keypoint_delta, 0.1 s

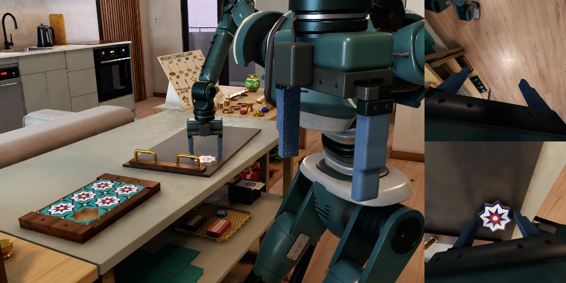R -33 444 1310, 0 100 1, 100 0 0, 78. L 100 140 382, 0 100 0, 36 0 -93, 110. Base. Camera 479, -1 29 96, 100 3 0

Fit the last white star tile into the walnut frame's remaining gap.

R500507500 L500500500 B500500500
